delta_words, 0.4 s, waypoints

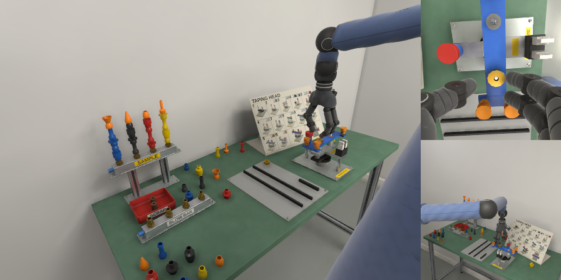R 426 454 952, 1 100 0, 49 0 -87, 38, tips 0 -31 176, 15 29 178, -15 30 178. Base. Camera 1495, -3 44 90, 100 7 0

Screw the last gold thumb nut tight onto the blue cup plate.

R left 95 up 1 away 26 cw 2t500500500i500500500m500500500 B500500500
